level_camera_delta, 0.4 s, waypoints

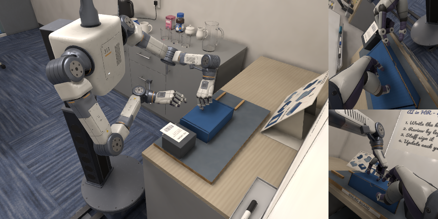R 94 728 951, 77 64 6, 62 -71 -32, 23, tips 15 20 124, 15 73 125, 6 43 74, -10 40 66, -21 39 59. L 220 734 953, 29 95 6, 53 -22 82, 29, tips 14 -16 124, 15 -78 126, 7 -44 71, -10 -40 63, -22 -39 57. Camera 1663, 1 63 78, 100 -1 0

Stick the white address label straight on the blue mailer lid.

R444479429503511482492t501510499i501491499m500500500r500499500l500501499 L500495505501500500499t501498500i500502500m500500502r500500502l501500501
